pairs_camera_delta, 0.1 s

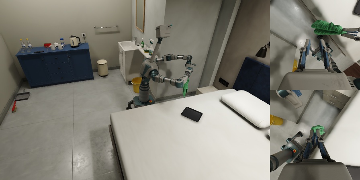R 746 -177 2195, 22 38 90, 78 48 -39, 2. L 775 -255 2285, -1 95 32, -46 28 -84, 30. Base. Camera 1956, 0 -82 -57

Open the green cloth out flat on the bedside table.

R: position x=+1 y=-1 z=-3 rotation rx=+0.0 ry=+0.6 rz=+1.7 grip=-2 | L: position x=-1 y=-7 z=+5 | base forward=+0 left=+0 turn_left=+0.0
